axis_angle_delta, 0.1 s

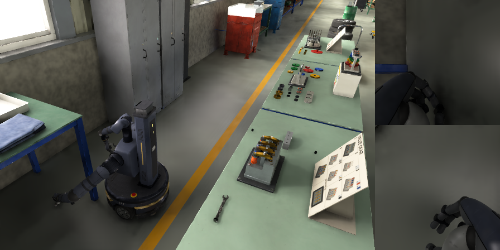R 487 -395 139, -54 -58 -60, 8 68 -73, 24, tips 15 27 124, 23 66 126, 7 66 126, -10 40 66, -21 39 59. L 640 318 3, 55 30 -78, -48 88 0, 3, tips 18 -32 107, 19 -56 108, 6 -43 68, -10 -40 60, -21 -40 55. Base. Camera -945 1450 1823, 28 -80 -53, -94 -35 3

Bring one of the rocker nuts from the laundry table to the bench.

right position: 0.0 0.0 0.0; gripper: 2.3; thumb: 0.0 0.0 0.0; index: 0.0 0.0 0.0; middle: 0.0 0.0 0.0; ring: 0.0 0.0 0.0; little: 0.0 0.1 0.0
left position: 0.0 0.1 0.5; gripper: 0.0; thumb: 0.0 -0.3 -0.3; index: 0.1 0.6 -0.3; middle: 0.0 0.0 -0.3; ring: 0.0 0.0 -0.3; little: 0.0 0.0 -0.2
base: 0.0 0.0 0.0
